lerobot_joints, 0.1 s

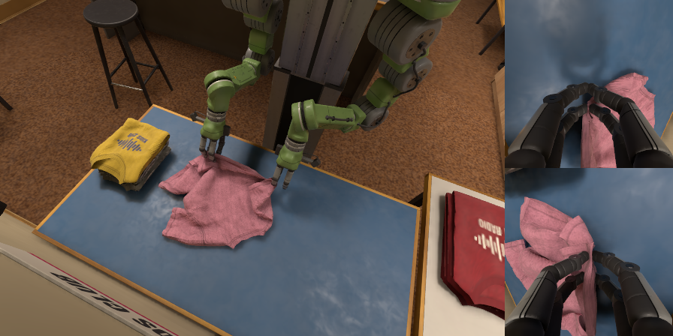R joints 2 -48 34 127 144 113 -39, 337 -204 876, 36 0 -93, -93 0 -36, 0, tips 18 -6 148, 18 10 147, -18 6 148, -18 -11 147. L joints -40 -40 40 116 123 125 -9, 337 59 881, 35 0 -94, 94 0 35, 0, tips 18 3 147, 18 -6 149, -18 -7 148, -18 8 148. Torso joints 723. Base. Camera 763 94 1615, -51 -17 -85, -40 91 6
{"right_j1.pos": 2.1, "right_j2.pos": -47.5, "right_j3.pos": 34.2, "right_j4.pos": 126.7, "right_j5.pos": 143.5, "right_j6.pos": 113.0, "right_j7.pos": -38.9, "right_grip.pos": 0, "right_thumb_x.pos": 18.0, "right_thumb_y.pos": -6.1, "right_thumb_z.pos": 147.7, "right_index_x.pos": 18.4, "right_index_y.pos": 10.1, "right_index_z.pos": 147.5, "right_middle_x.pos": -18.4, "right_middle_y.pos": 5.9, "right_middle_z.pos": 147.5, "right_ring_x.pos": -18.4, "right_ring_y.pos": -10.6, "right_ring_z.pos": 147.4, "left_j1.pos": -39.6, "left_j2.pos": -39.8, "left_j3.pos": 40.0, "left_j4.pos": 116.5, "left_j5.pos": 122.8, "left_j6.pos": 124.9, "left_j7.pos": -8.5, "left_grip.pos": 0, "left_thumb_x.pos": 18.0, "left_thumb_y.pos": 3.2, "left_thumb_z.pos": 147.0, "left_index_x.pos": 18.4, "left_index_y.pos": -5.8, "left_index_z.pos": 148.6, "left_middle_x.pos": -18.4, "left_middle_y.pos": -6.7, "left_middle_z.pos": 147.7, "left_ring_x.pos": -18.4, "left_ring_y.pos": 7.8, "left_ring_z.pos": 147.7, "t1.pos": 722.6, "forward.pos": 0.0, "left.pos": 0.0, "turn_left.pos": 0.0}

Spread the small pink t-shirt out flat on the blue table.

{"right_j1.pos": 2.8, "right_j2.pos": -49.2, "right_j3.pos": 32.2, "right_j4.pos": 127.5, "right_j5.pos": 145.0, "right_j6.pos": 111.1, "right_j7.pos": -38.5, "right_grip.pos": 0, "right_thumb_x.pos": 18.3, "right_thumb_y.pos": 24.0, "right_thumb_z.pos": 128.7, "right_index_x.pos": 18.4, "right_index_y.pos": -31.6, "right_index_z.pos": 119.7, "right_middle_x.pos": -18.4, "right_middle_y.pos": -33.8, "right_middle_z.pos": 118.9, "right_ring_x.pos": -18.4, "right_ring_y.pos": 28.3, "right_ring_z.pos": 120.8, "left_j1.pos": -41.1, "left_j2.pos": -41.0, "left_j3.pos": 37.9, "left_j4.pos": 117.6, "left_j5.pos": 124.3, "left_j6.pos": 123.7, "left_j7.pos": -5.7, "left_grip.pos": 0, "left_thumb_x.pos": 18.1, "left_thumb_y.pos": -24.4, "left_thumb_z.pos": 128.8, "left_index_x.pos": 18.4, "left_index_y.pos": 36.3, "left_index_z.pos": 117.7, "left_middle_x.pos": -18.4, "left_middle_y.pos": 33.4, "left_middle_z.pos": 118.5, "left_ring_x.pos": -18.4, "left_ring_y.pos": -32.0, "left_ring_z.pos": 119.1, "t1.pos": 722.6, "forward.pos": -0.1, "left.pos": 0.0, "turn_left.pos": 0.0}
